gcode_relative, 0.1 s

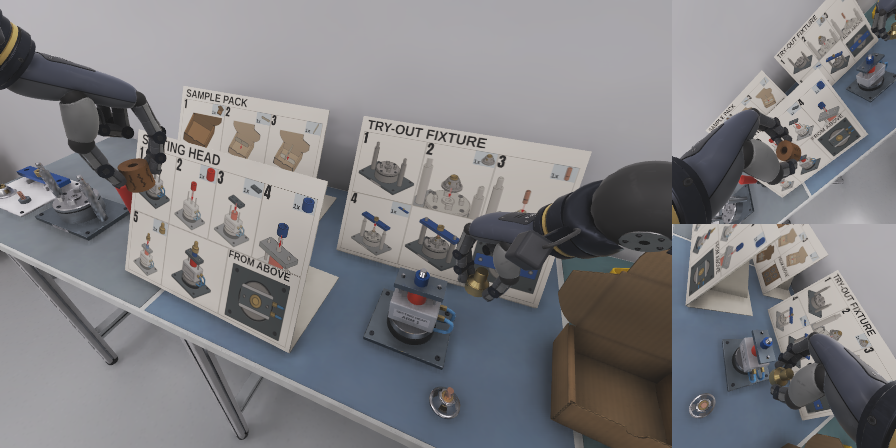R 450 -173 177, 0 0 -100, 88 47 0, 23, tips 15 24 124, 24 61 126, 7 62 126, -10 43 56, -22 42 51. L 465 270 331, 0 0 -100, -86 51 0, 25, tips 16 -25 124, 24 -65 125, 7 -66 125, -10 -43 56, -22 -42 51. Base. Camera 135 5 532, 77 5 -64, 6 -100 0

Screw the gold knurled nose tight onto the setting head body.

T1 G91 G1 X8.4 Y15.5 Z5.4 A-0.1 B0.0 C3.9 S8.0
T2 G91 G1 X0.0 Y0.0 Z0.0 A0.0 B0.0 C0.0 S10.2
